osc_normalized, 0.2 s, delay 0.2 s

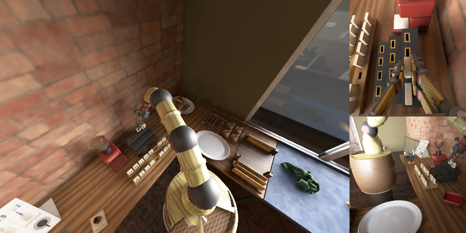R 721 42 189, -16 60 -78, 97 26 0, 13. Base. Camera 46 143 1045, 52 -39 -76, -60 -80 0

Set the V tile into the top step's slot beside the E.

[-0.001, 0.003, -0.046, 0.000, 0.000, 0.000, 1.00, 0.000, 0.000, 0.000]
